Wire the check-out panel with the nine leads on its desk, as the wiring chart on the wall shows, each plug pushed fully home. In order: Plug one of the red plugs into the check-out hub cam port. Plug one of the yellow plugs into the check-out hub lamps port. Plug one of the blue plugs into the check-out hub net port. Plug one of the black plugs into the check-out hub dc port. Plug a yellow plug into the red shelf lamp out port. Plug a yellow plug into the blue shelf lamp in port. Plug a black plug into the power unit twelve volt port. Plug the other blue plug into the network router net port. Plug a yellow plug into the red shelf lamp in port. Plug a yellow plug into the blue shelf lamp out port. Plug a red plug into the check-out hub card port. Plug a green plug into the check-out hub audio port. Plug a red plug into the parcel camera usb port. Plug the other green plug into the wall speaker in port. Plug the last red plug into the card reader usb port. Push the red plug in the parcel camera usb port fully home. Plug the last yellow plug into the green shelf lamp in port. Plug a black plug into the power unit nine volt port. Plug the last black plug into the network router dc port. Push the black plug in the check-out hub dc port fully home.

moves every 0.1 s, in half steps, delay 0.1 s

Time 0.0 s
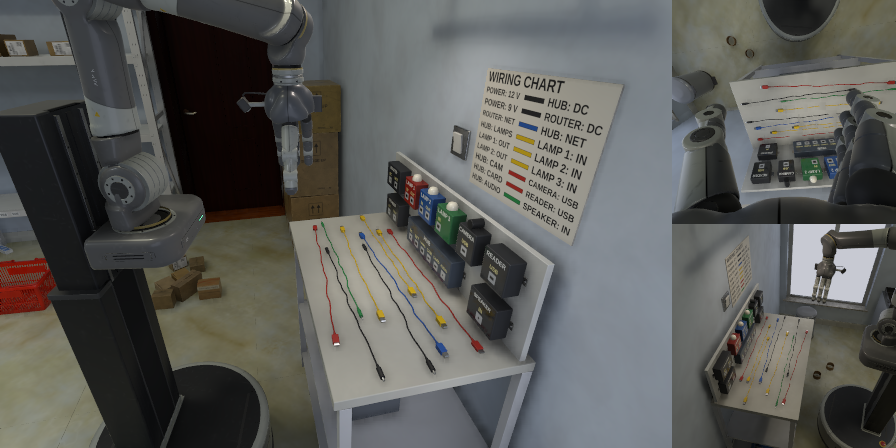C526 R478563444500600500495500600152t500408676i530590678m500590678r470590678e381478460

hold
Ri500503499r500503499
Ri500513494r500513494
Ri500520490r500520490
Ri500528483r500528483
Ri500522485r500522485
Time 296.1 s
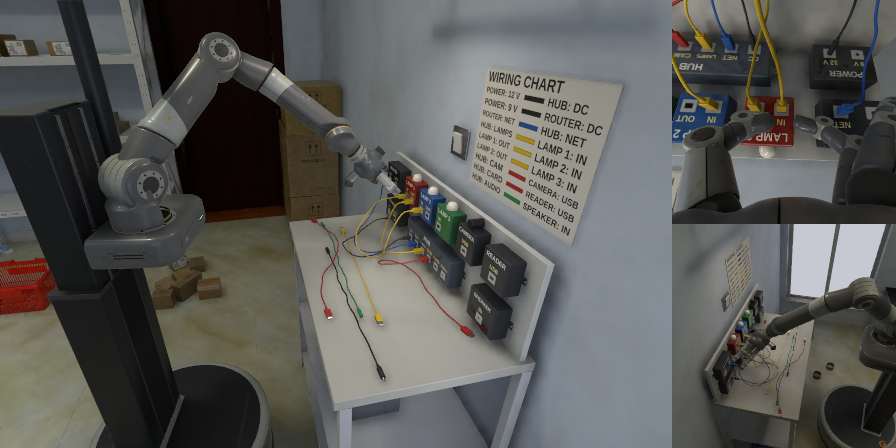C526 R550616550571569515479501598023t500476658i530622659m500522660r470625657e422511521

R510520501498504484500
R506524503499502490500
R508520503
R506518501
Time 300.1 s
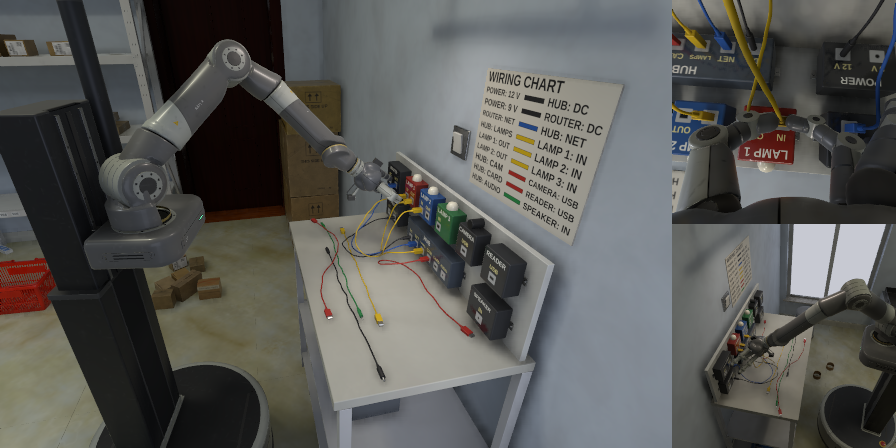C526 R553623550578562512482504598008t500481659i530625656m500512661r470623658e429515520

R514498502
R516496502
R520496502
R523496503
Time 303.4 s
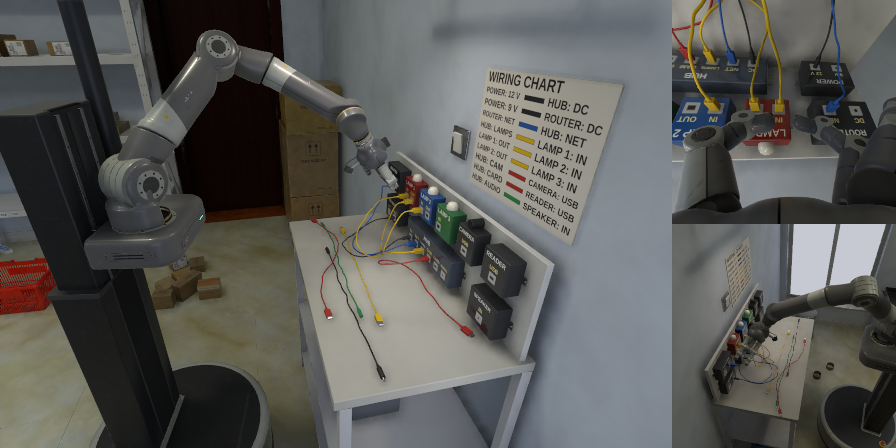C526 R546610548551584520473494596022t500476658i530625657m500521660r470625657e422510519

hold
hold
hold
R490504487504500502500t500498500m500502500
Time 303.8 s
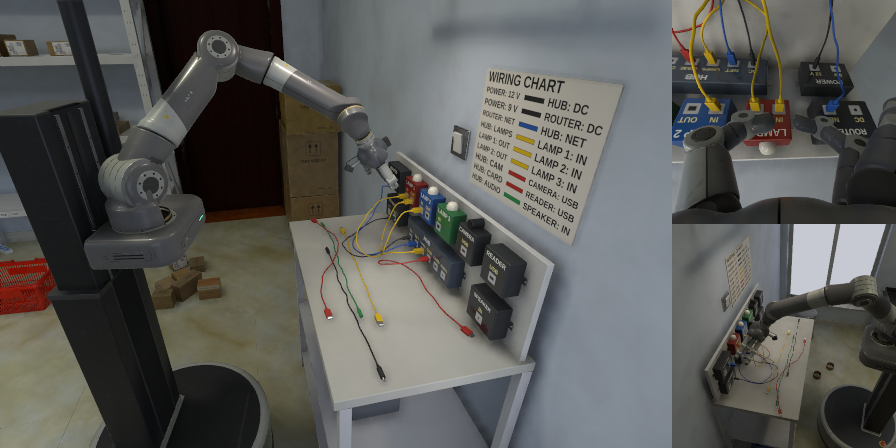C526 R546610548550585520473493596022t500476658i530625657m500521660r470625657e423510519

R479508472506502501500e500472466
R468510454512504503500e501458445
R456514439517504504500
R447520426521504506500
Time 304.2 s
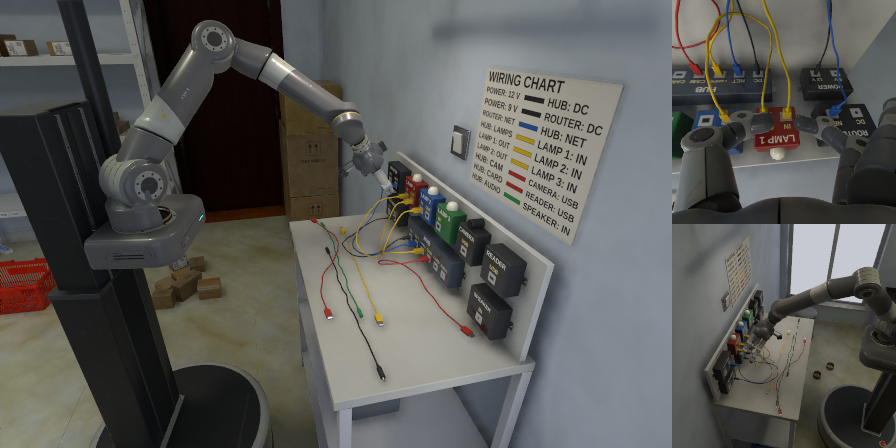C526 R540612541549584525475486596025t500475658i530625657m500523660r470625657e423504512

R443524416523506505500
R451524409519512504500
R462528406514516500500
R483530411506522497500
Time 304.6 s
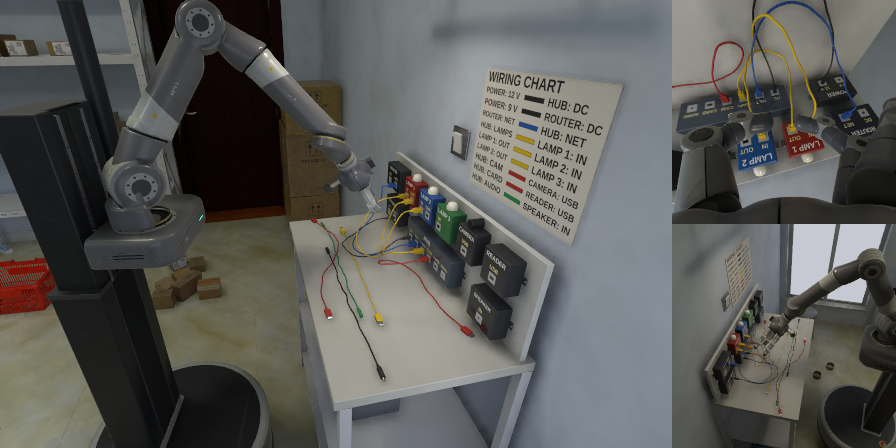C526 R529616522549580533483471594026t500474658i530625657m500523660r470625657e424494492

R499530411498528496500e503500492
R504532415493530495500e501510526
R504532417493530493500e502516546
R508530414493532493500e505524560
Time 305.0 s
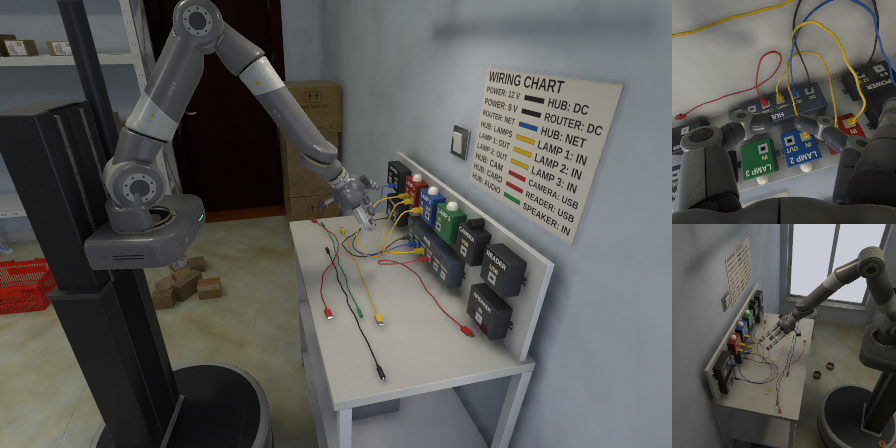C526 R528623503558579521502472596026t500474658i530625657m500523660r470625657e424493488

R513532408491534493500e509536571
R513532406491536491500
R512530404491536491500
R510528404491536493500
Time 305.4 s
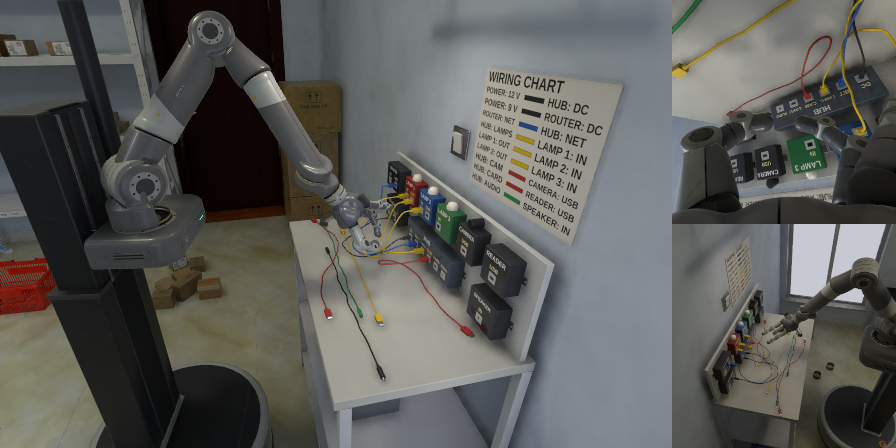C526 R531631482565576501525477594026t500474658i530625657m500523660r470625657e427500501

R507530406492536501500
R502530413493534509500
R494526420494532517500
R491522427496530521500
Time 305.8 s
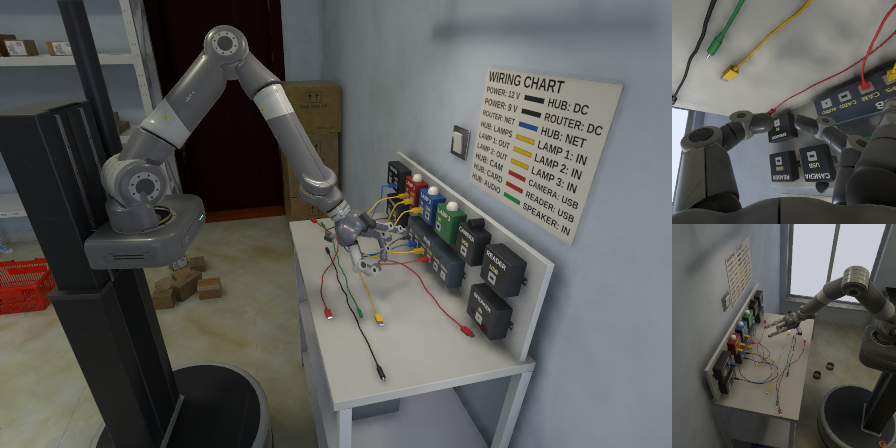C526 R531637461560578481550483585026t500474658i530625657m500523660r470625657e433508506

R492520431497530523500
R493524440499526522500
R493534457500518516500
R495538474499510510500
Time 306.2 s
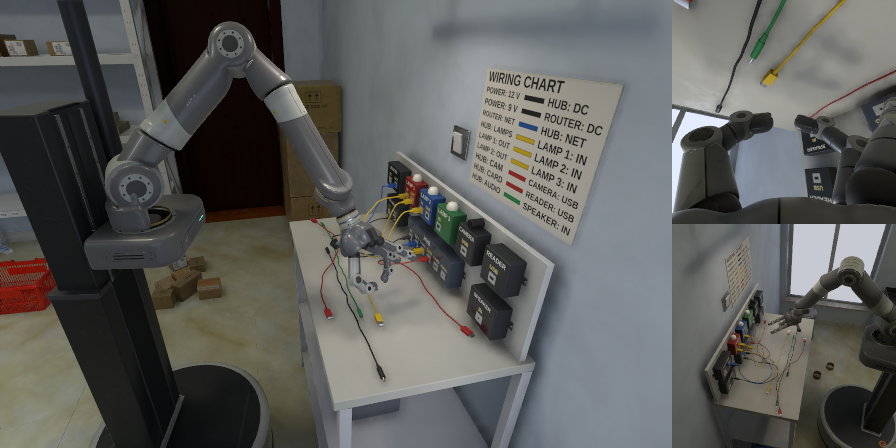C526 R529643447542585469568493573026t500474658i530625657m500523660r470625657e441506490

R497532490
R500522498
R500512500
R500506500
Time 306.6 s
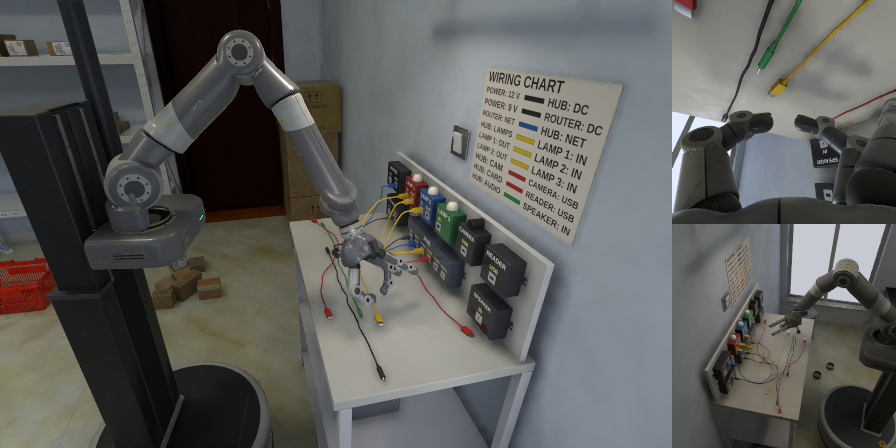C526 R528650445538587467570496571026t500474658i530625657m500523660r470625657e447510488

hold
hold
R500514500500498500500
R500530500502494500500
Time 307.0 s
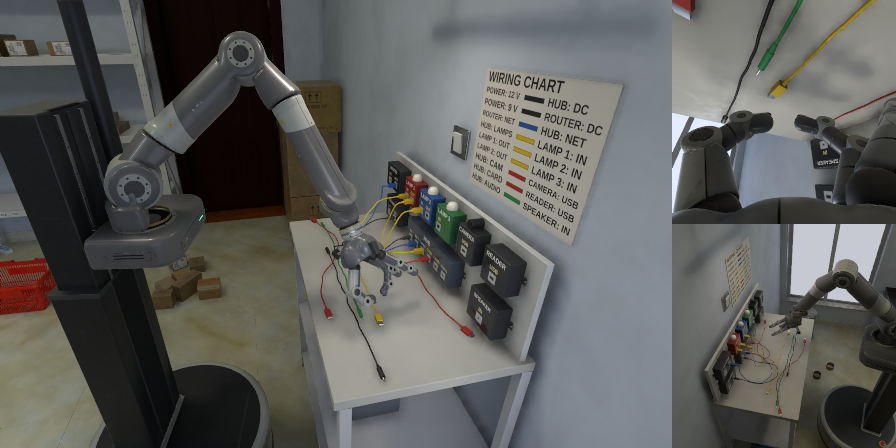C526 R528650445538587468570496571026t500474658i530625657m500523660r470625657e447511489

R502544502502490500500
R500550502500488500500
R500546502500490498500
R500536502
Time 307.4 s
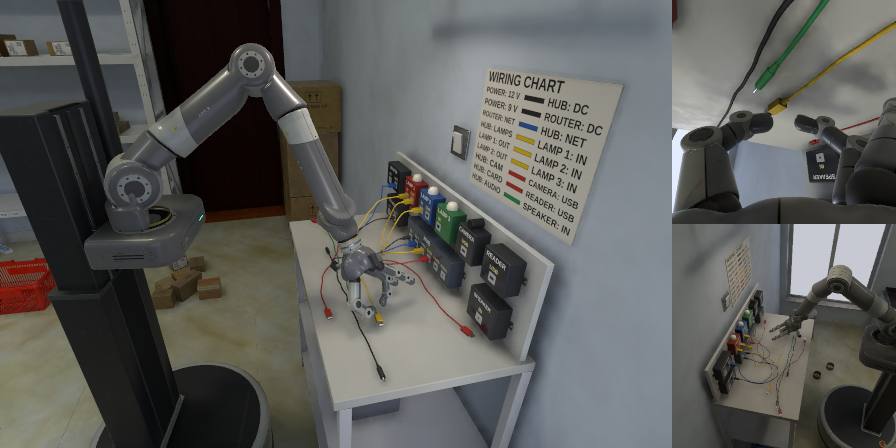C526 R528660445540587471565496576026t500474658i530625657m500523660r470625657e452517491

R500526498500498500500
R500520500
R500514500
R498512500
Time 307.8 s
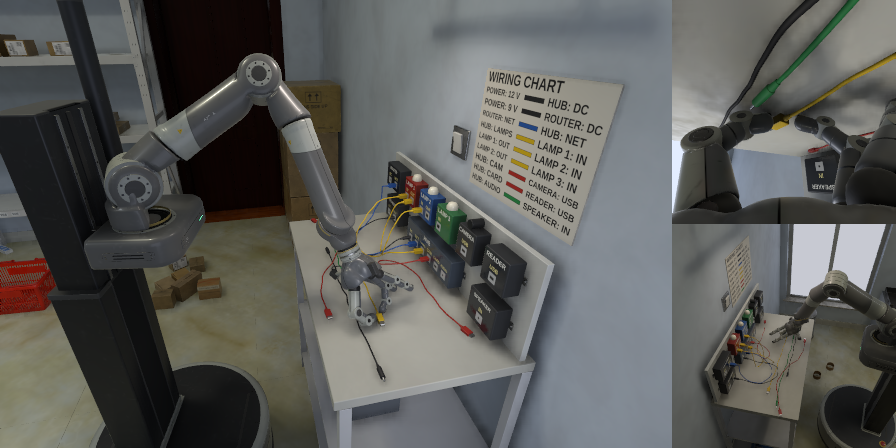C526 R529665445541587472563495577025t500475657i530626655m500523660r470625657e455522494

hold
Rt500499502i500497503
R500510504
Rt500498503i500496504
Rt500503502i500497503m500496500
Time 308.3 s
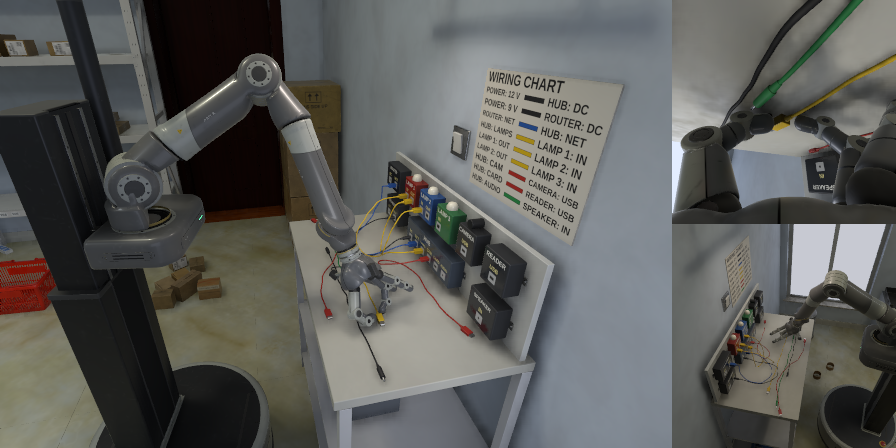C526 R528665445541587472563494577025t500475657i530627655m500523660r470625657e455523494

Ri500498502m500495500
Rt500504501m500495500
Rm500495500
Rt500503501m500495500
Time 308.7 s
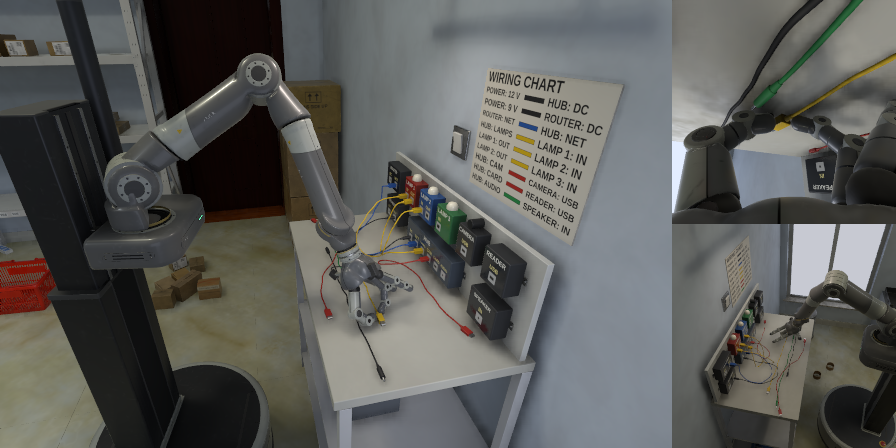C526 R528665445541587472564495577018t500478657i530627655m500519660r470625657e455523494

Rm500495500
Rt500498500m500499499
Rt500503498i500496504m500492495r500497503
Rt500509495i500492507m500484489r500493506
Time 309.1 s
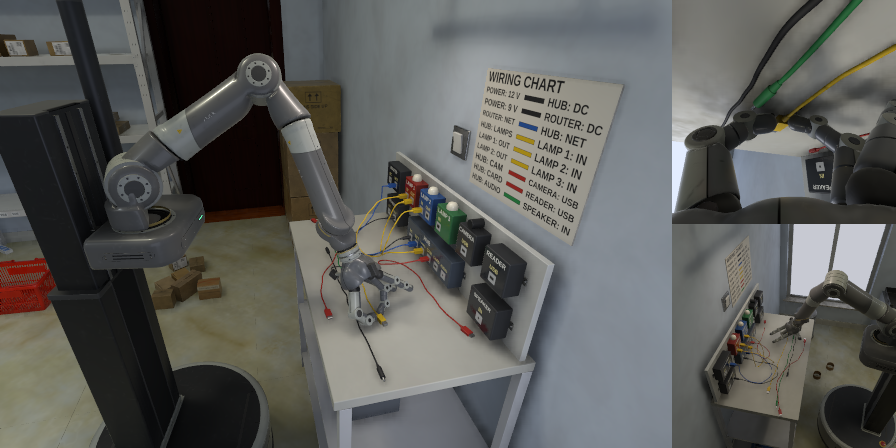C526 R528665445541587472564494577014t500478657i530627655m500515660r470625657e455523494

Rt500513494i500490508m500479487r500493506
R500508502i500491508m500482489r500492506
R500500500t500515494i500493506m500480489r500492506
R500490500t500516493i500493506r500492506
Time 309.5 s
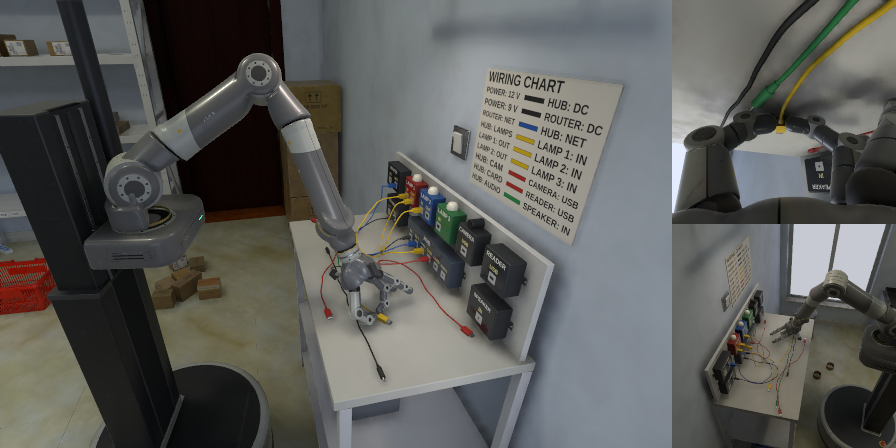C526 R529665445542587473563493577009t500479657i530625657m500512658r470616664e455522493

R498478500t500516492i500492506m500479488r500492505
R498468498t500516491i500492506m500478487r500492505
R500456500t500513492i500492506m500481489r500492505
R500452500t500509495i500492505m500486493r500492505
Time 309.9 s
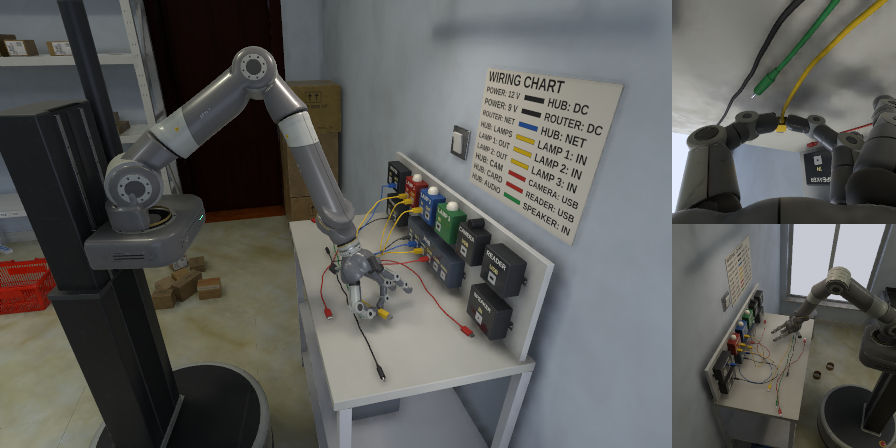C526 R528660445541587472563495577008t500481658i530616664m500512660r470606671e452519492

R500458500t500508495i500492505m500489494r500493504
R502470500i500492505r500497501
R502486500i500492505r500499500
R500496498i500492505r500499500
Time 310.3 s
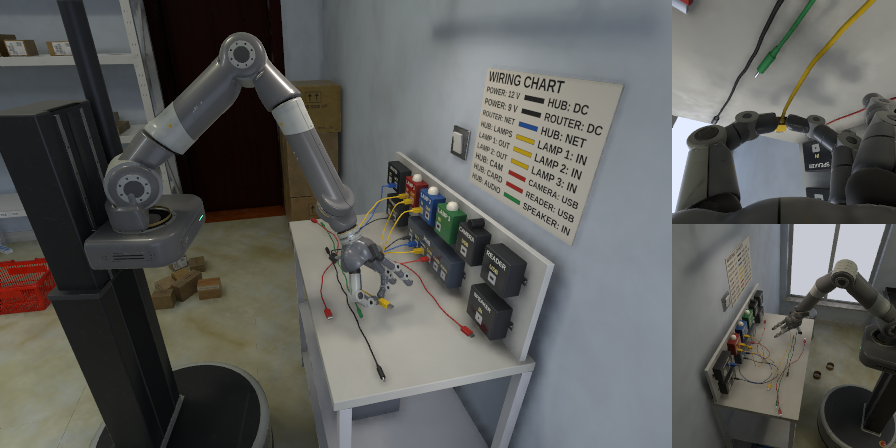C526 R528652445541587472563495577008t500481658i530607670m500512660r470599675e448511488

Ri500491504r500497501
hold
R500500502i500495502r500497501
R503494512500494500500
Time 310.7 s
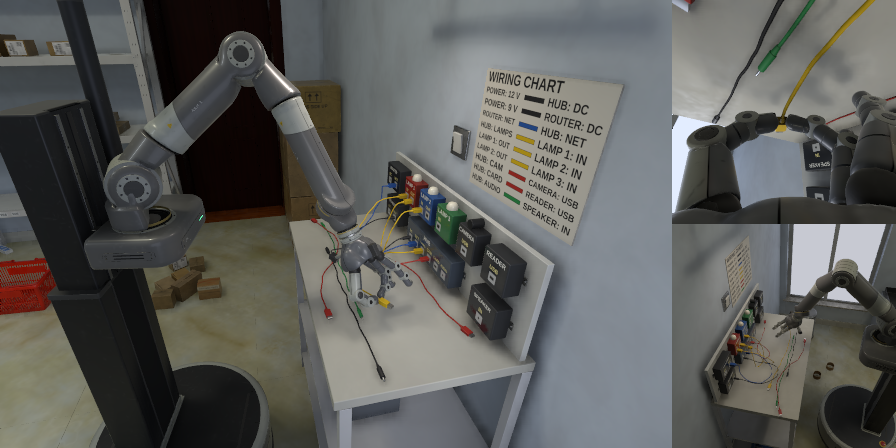C526 R528651445541587472563495577008t500481658i530596675m500512660r470596676e448511487

R507486525500488502500
R511476541500482502500
R515470557500476502500m500488493
R514464569502470504500t500510494m500486492
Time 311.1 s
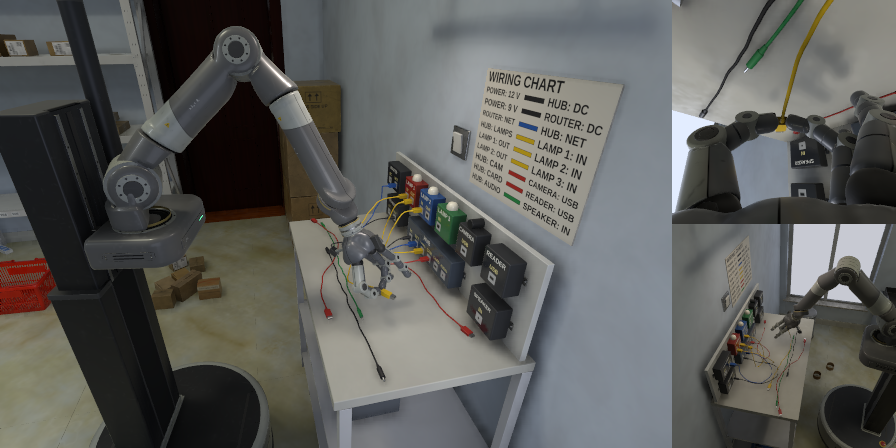C526 R530648452543587476555496584008t500481658i530595676m500512660r470595676e446508485

R511460575502466504500t500512493m500483490
R507456574502464504500t500513492m500481488
R505456576502462504500t500514491m500479487
R505458574502464504500t500516490m500477485
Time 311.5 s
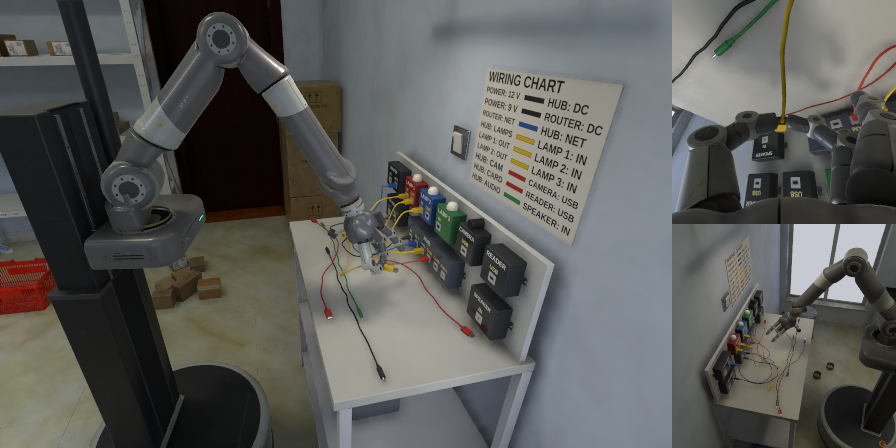C526 R533639469545588488531497595008t500481658i530595676m500512660r470595676e441501476

R503458574504464503500
R505458574504462503500
R511460573504462502500
R525462575508466497500
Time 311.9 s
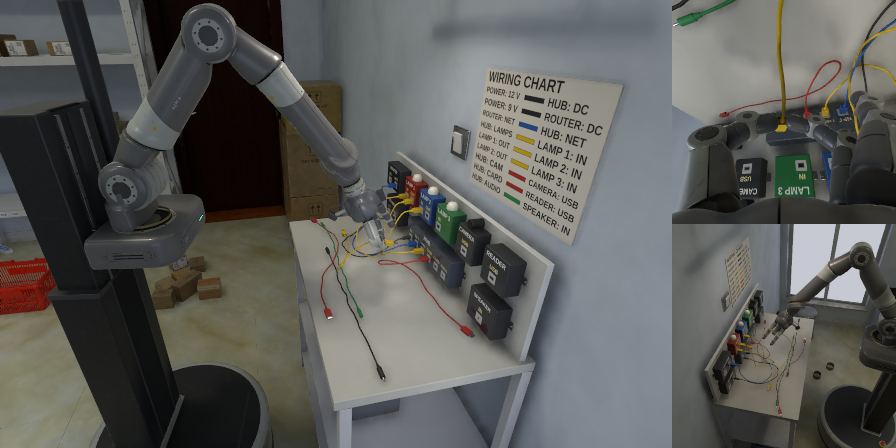C526 R534629485545589502503496600008t500481658i530595676m500512660r470595676e437497464

R537464574509466493500
R547468569511468491500
R552474562511472489500
R556490546509482491500
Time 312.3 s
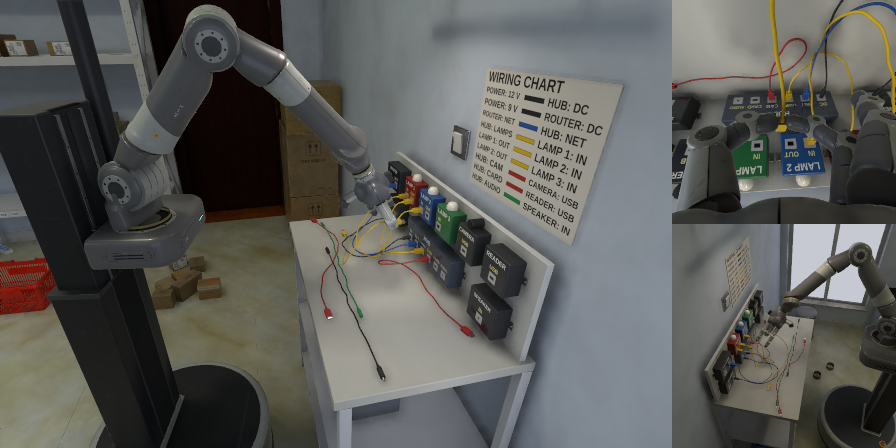C526 R541622500547587517481491598008t500481658i530595676m500512660r470595676e440499455

R552504530505490495500
R540510513
R527510505t500514491m500479487r500499500
R515506504t500511493i500497501m500484491r500497501
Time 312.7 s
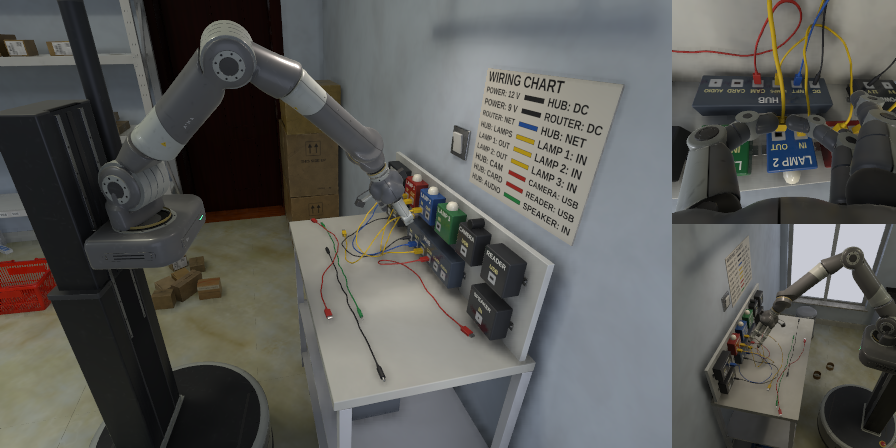C526 R553622507548584524472489595008t500481658i530595676m500512660r470595676e448506451

R506504503t500508495i500496502m500489495r500497501
R504500500i500498501r500499501
Ri500501500r500501500
hold
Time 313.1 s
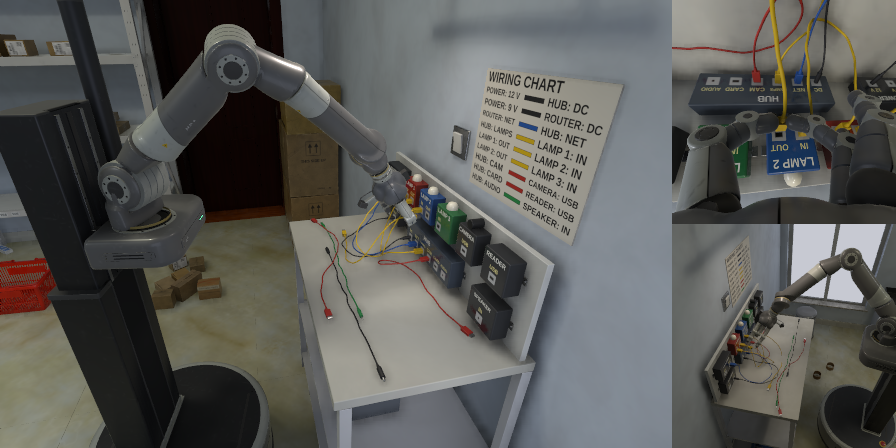C526 R554622508548584524472489595008t500481658i530592677m500513661r470592677e450508451

hold
R508498501498498498500
R516494502494496497500
R519496504
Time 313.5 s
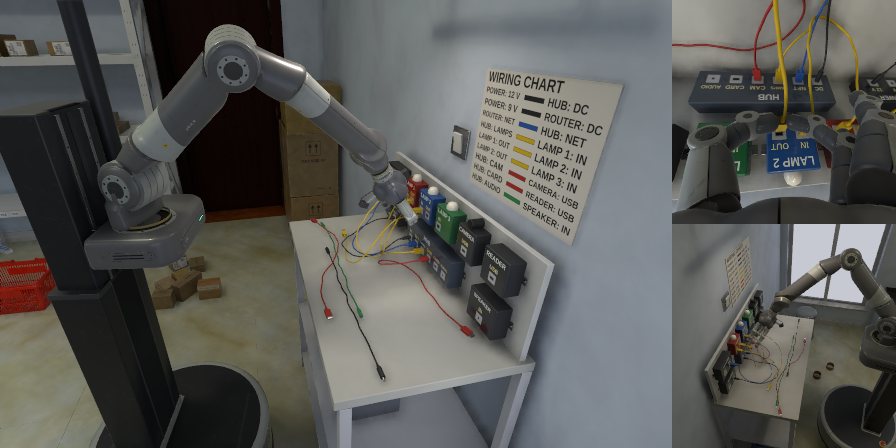C526 R555622508549584524470490595008t500481658i530594677m500513661r470593677e450508452

R515500504
R514502502
R512504503
R512502503
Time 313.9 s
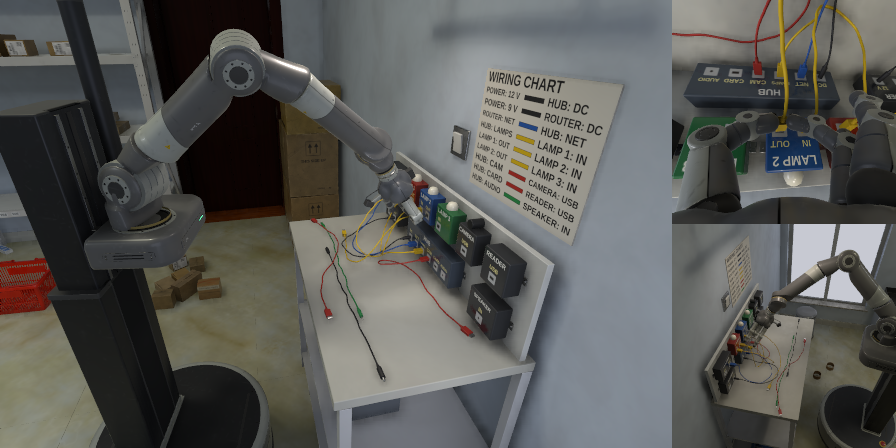C526 R559622509549584523470492595008t500481658i530594677m500513661r470593677e452510453

R510500503
hold
R502500500
Rt500508495i500501499m500486491r500502499
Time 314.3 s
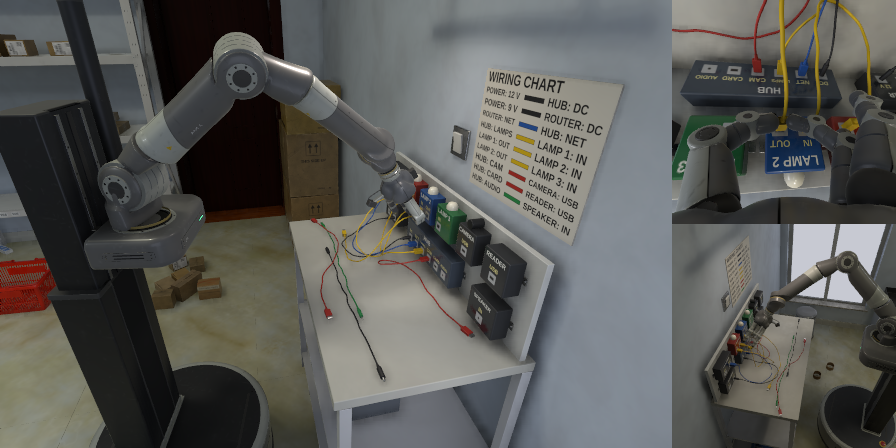C526 R560622509549584523470492595008t500482658i530594677m500513661r470593677e453512453

Rt500510494m500483490
Rt500512493m500480487
R506500501t500514491m500478485
R510498501502498498500t500515490m500476483
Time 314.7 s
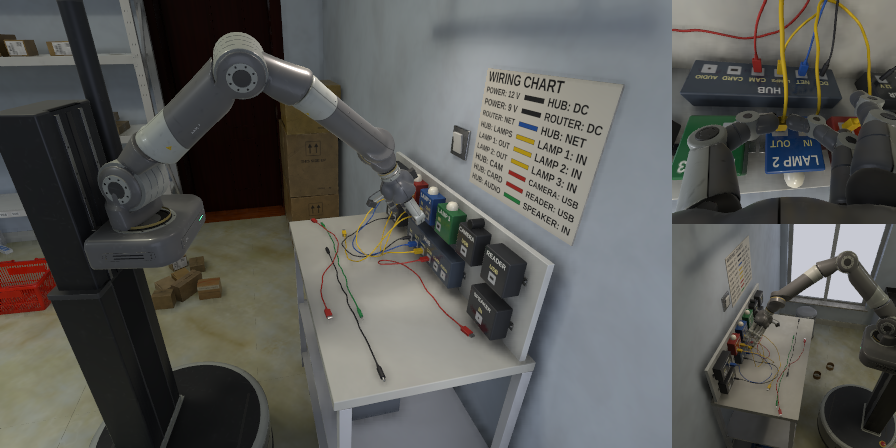C526 R560622509549584523470492595008t500482658i530594676m500513661r470595676e453512453

R510498501505496489500t500515491
R508500501506496481500
R504504500507496477500
R502502502509494477500
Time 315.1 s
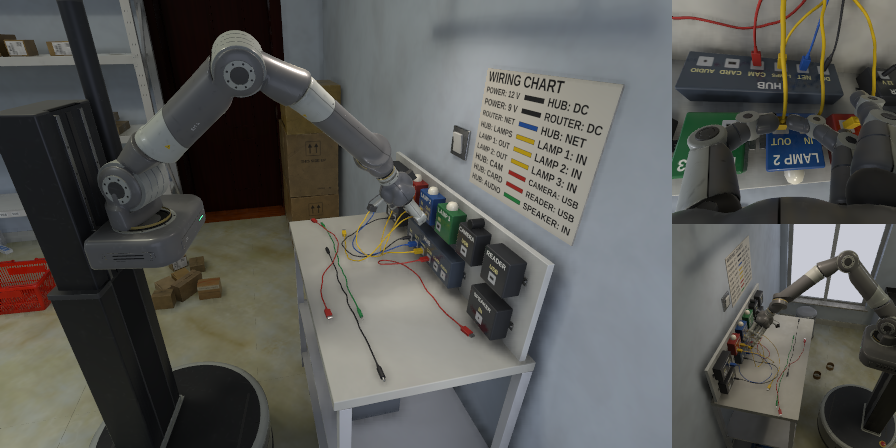C526 R562622509556579527467492594008t500482658i530594676m500513661r470595676e452511453

R502502502509494479500
R502502502509494479500
R502500504509494477500
R504500503509494479500
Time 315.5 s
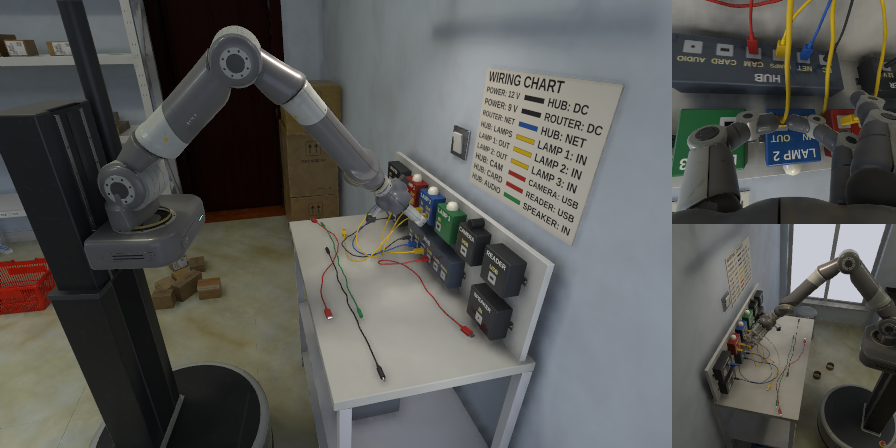C526 R562623509567566535461491592008t500482658i530594676m500513661r470595676e450508460

R510502503504496485500
R517500504
R521500506
R525498507
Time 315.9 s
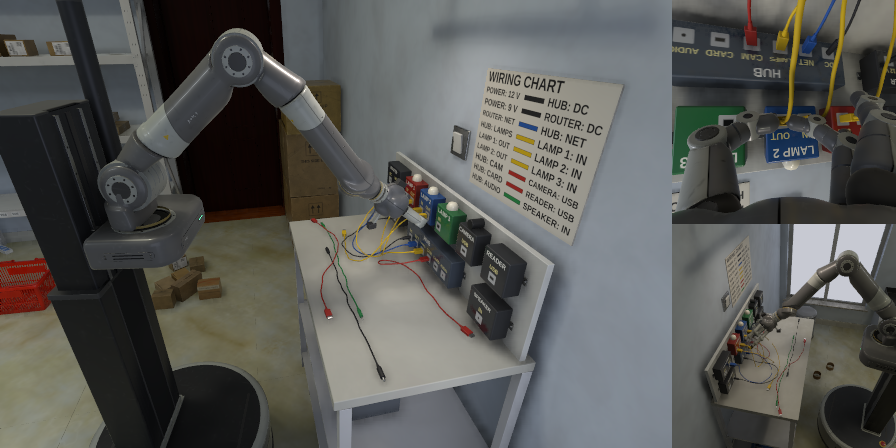C526 R563623509571559538459492591008t500482657i530594676m500513661r470595676e450508465

R527498507
R527498507500500500500
hold
hold
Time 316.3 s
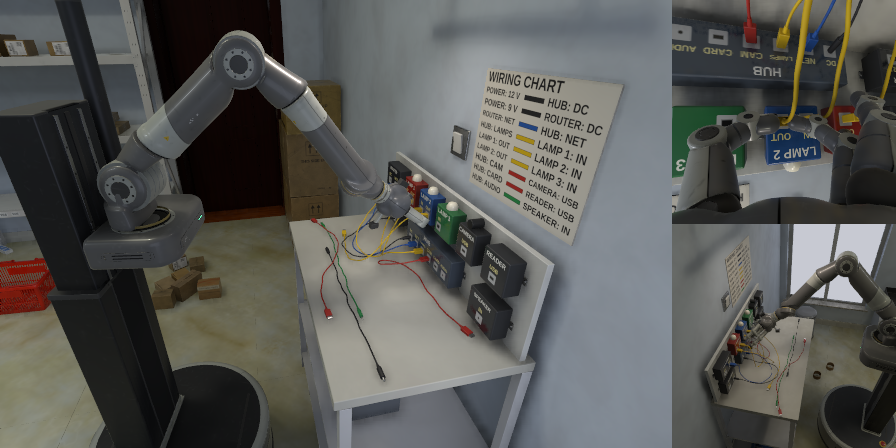C526 R564623509571559538459491591009t500483656i530594676m500515661r470595676e451510464

R513498505
R502498504
R498498502
R496498502
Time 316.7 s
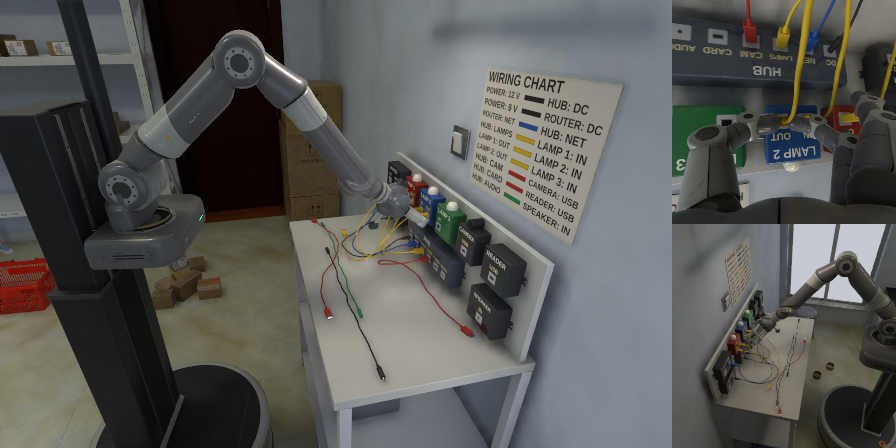C526 R564623509571559538459491591009t500482656i530594676m500514661r470595676e451509465

R496500502
Rt500514492m500474482
hold
R498500500
Rt500511494m500480487
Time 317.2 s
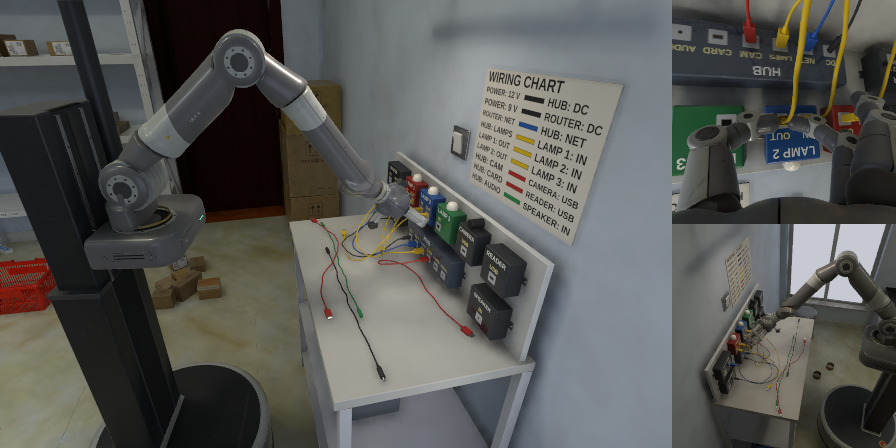C526 R564623509571559538459491591008t500482657i530594676m500514661r470595676e451509465

Rt500504498m500493496
Rt500499500m500501500
Rt500498500m500502500
R498498500t500496500m500504500
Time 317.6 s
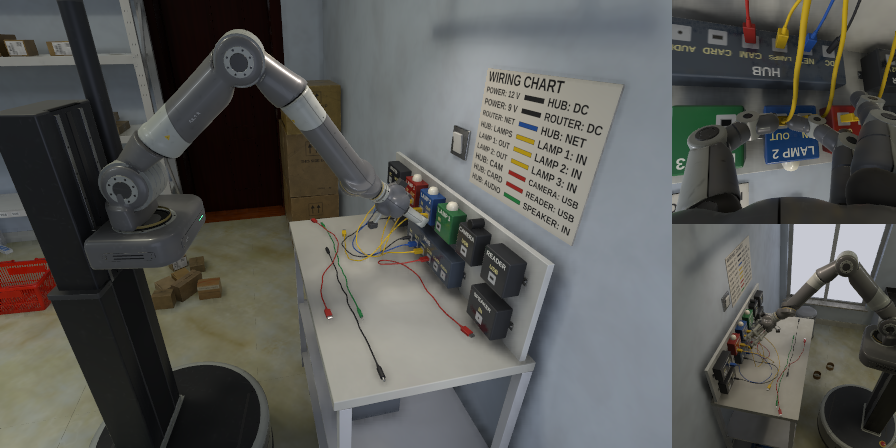C526 R563623510571559538459491591009t500481657i530594676m500514661r470595676e450509465

R494490499t500495500m500505500
R490480497500502502500t500495500i500514493m500509499r500514492
R486476498497502508500t500497500i500520489m500506499r500517491
R486476498495504513500m500503499r500517490
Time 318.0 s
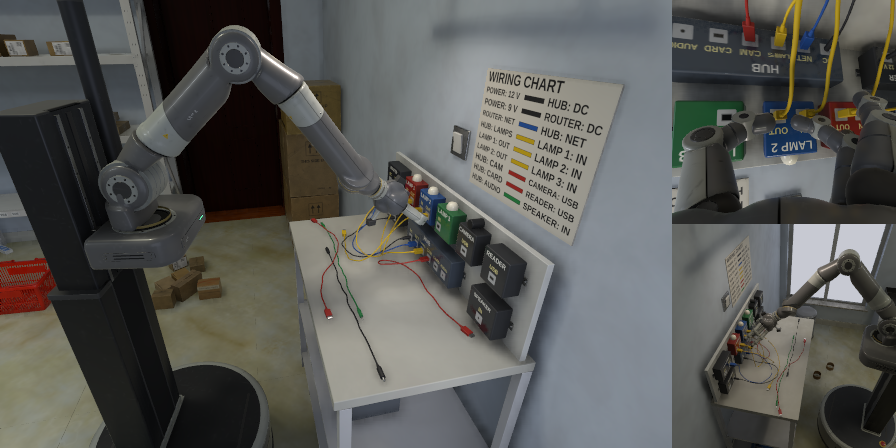C526 R562621509571559538459491591018t500477657i530597675m500519661r470597675e449507465

R485476496492506519500t500500501i500515490r500514490
R484474498489508526500i500512491r500513490
R485470496487510528500i500509493
R487472495489510526500i500505496
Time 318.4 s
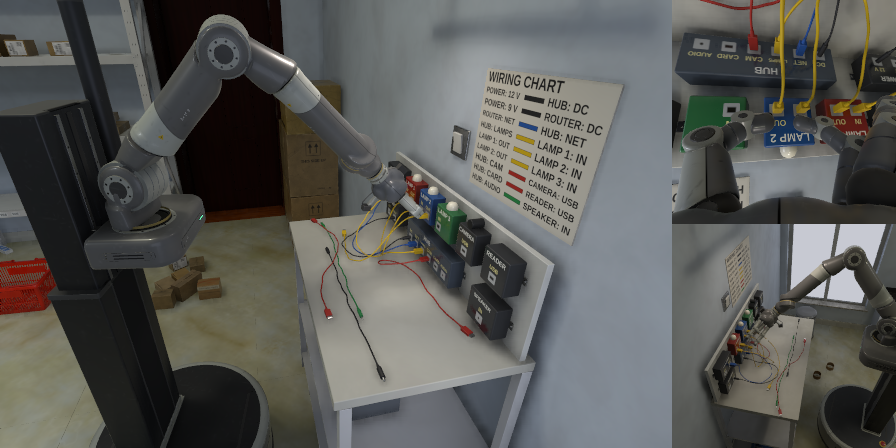C526 R558615509562572530465491593023t500476658i530621660m500522660r470620660e445503458

R488476497491508523500r500503498
R490482501492504519500i500501499
R494488501495504513500r500501499
R496494500499502508500
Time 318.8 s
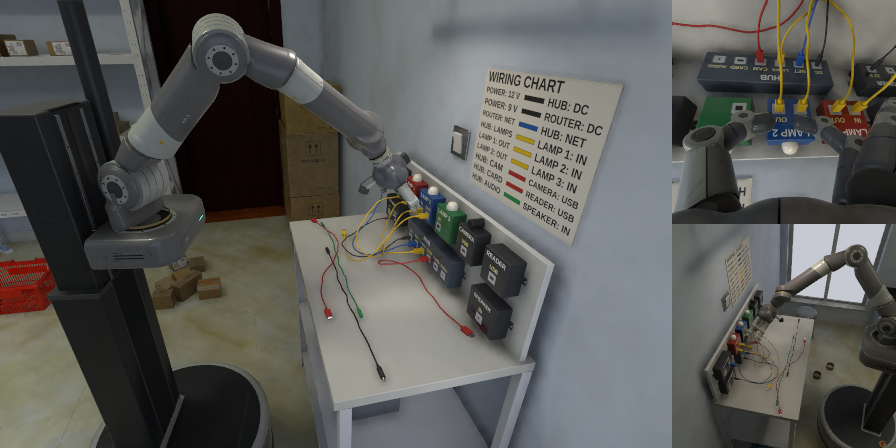C526 R555610508552583521471493596022t500476658i530624658m500522660r470625657e445504451

R496496500498502504500
Ri500502498r500503497
Rr500503497
hold
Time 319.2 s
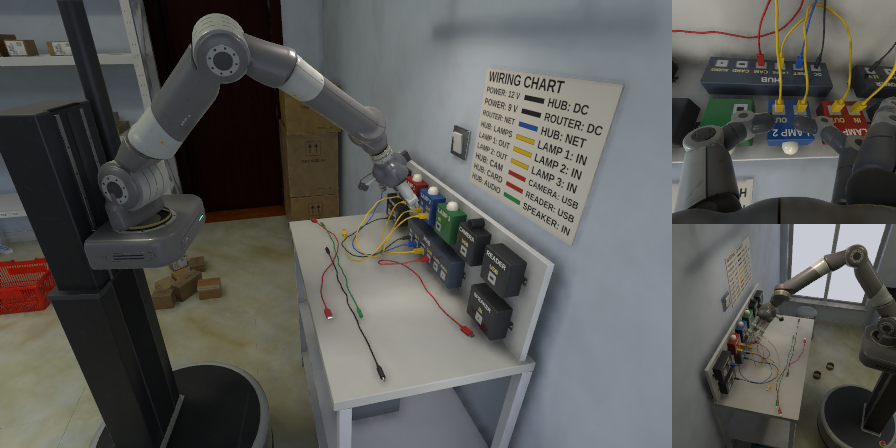C526 R555610508550584520473493596022t500476658i530623659m500522660r470621660e445504451

Rr500505496
hold
R498500502r500504496
R491504509500496498500r500501499
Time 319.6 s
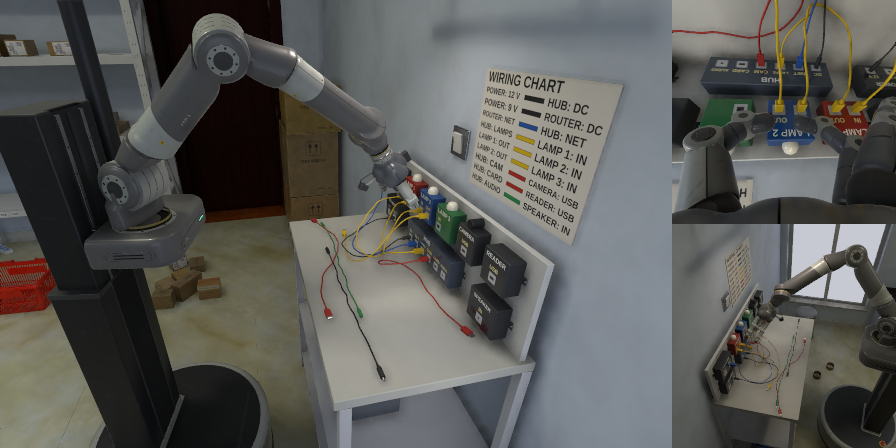C526 R555610508550584520473493596022t500476658i530623659m500522660r470624658e445504451

R482508518499490494500
R467514530501486488500
R458520539500482484500
R457520542500482486500
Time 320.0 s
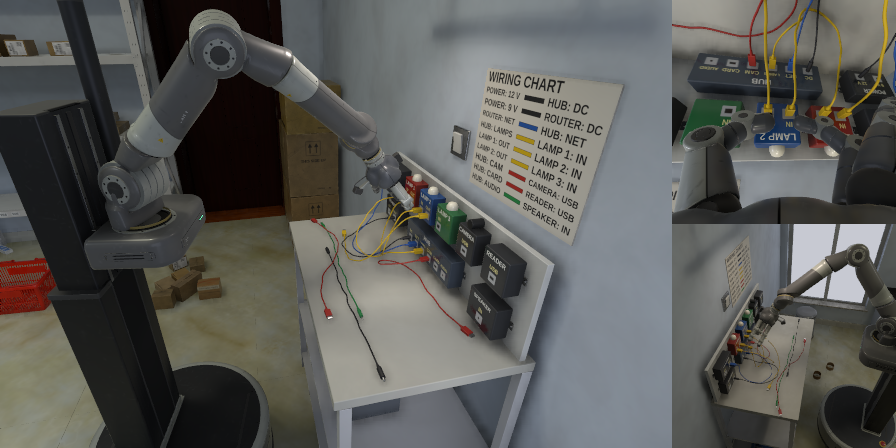C526 R550612513553581524465495593022t500476658i530623659m500522660r470625657e443502453

R464516537501484488500
R469516530499484490500
R466518534499482490500
R453520546501476492500
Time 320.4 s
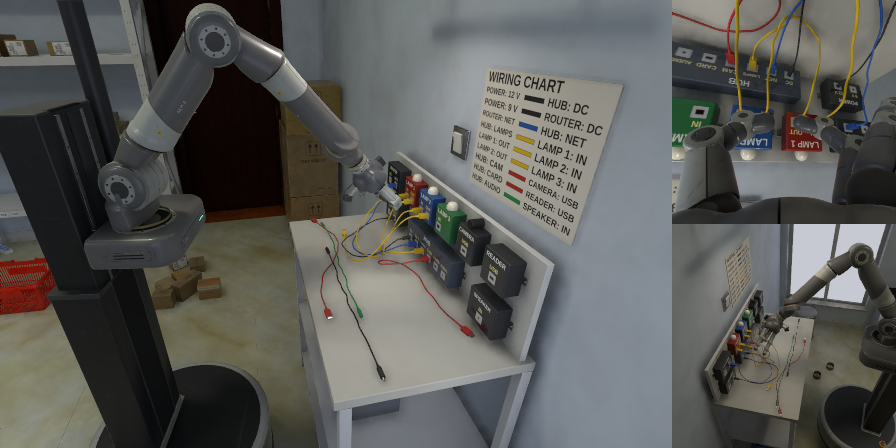C526 R542616521557576531453499588022t500476658i530623659m500522660r470625657e439498462

R441526558502468496500e492496531
R439530558502466498500e503504512
R439530562502464500500e516510496
R441530562500464502500e523516487
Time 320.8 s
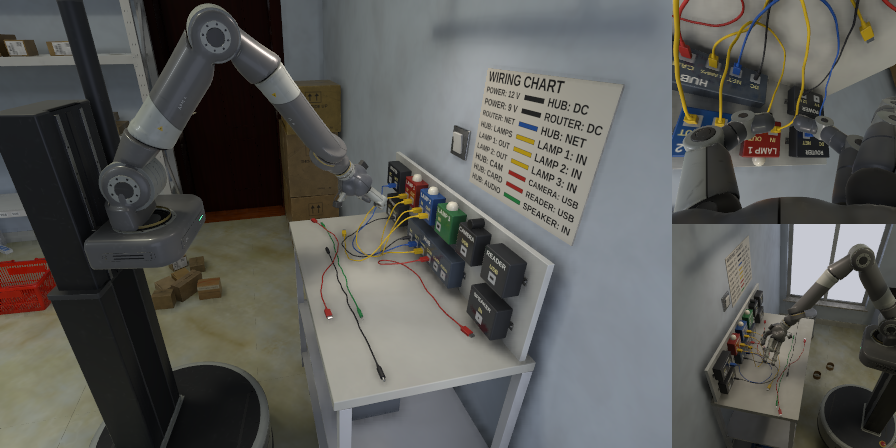C526 R529622534550574545433500575022t500476658i530623659m500522660r470625657e437497470

R441530560500462502500e526520485
R439532560502462502500e529522488
R439532560502464502500e528524497
R439530562502464502500
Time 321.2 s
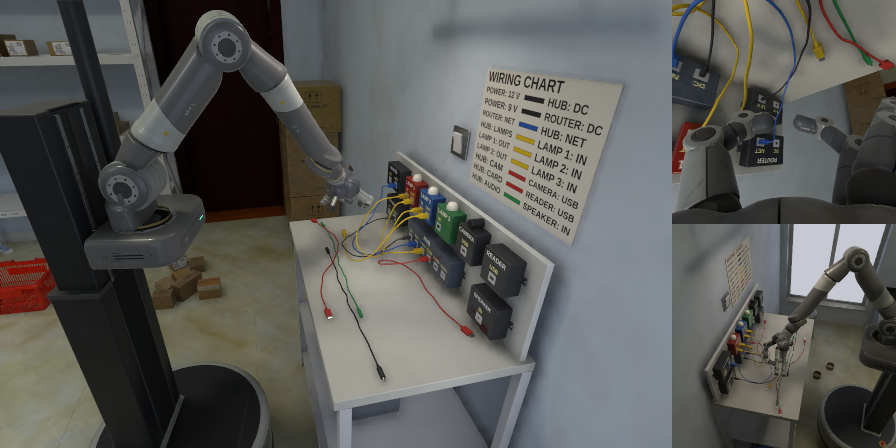C526 R516628548535574557415500553022t500476658i530623659m500522660r470625657e442500468

R439530562500462502500
R443528559496464502500
R445528559493466505500
R446526555489466505500
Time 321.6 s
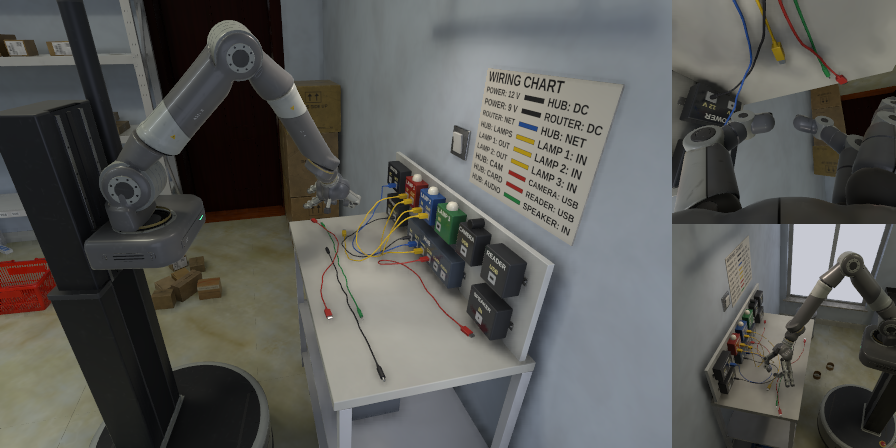C526 R502635561517576563404499528022t500476658i530623659m500522660r470625657e446505472

R450524550482468504500
R453522548480470504500
R457524546480472504500
R468532534484480504500
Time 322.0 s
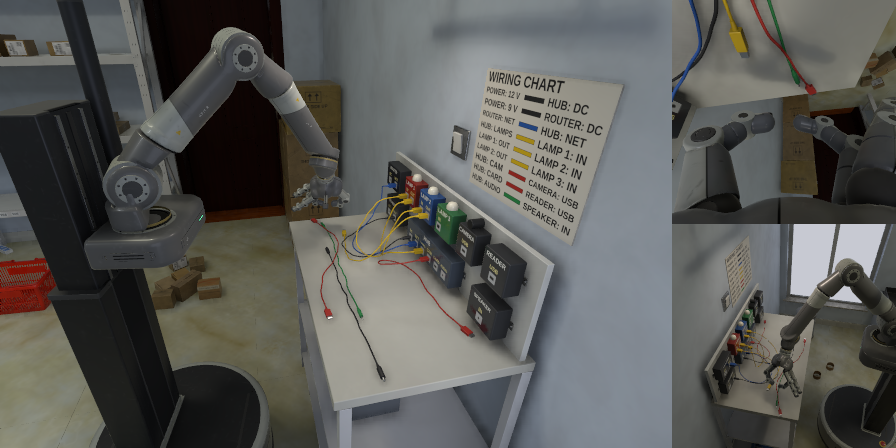C526 R491640573500583555400497503022t500476658i530623659m500522660r470625657e443507489

R478540521490488503500
R489536509496494500500
R496526502
R500514500
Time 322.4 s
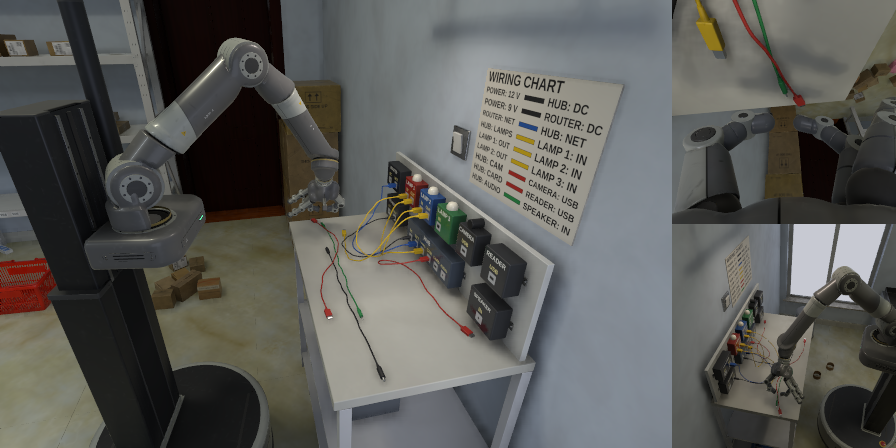C526 R487648577494587550400496495022t500476658i530623659m500522660r470625657e443512499

R500508500
hold
hold
hold
R497500506496498500500t500499500
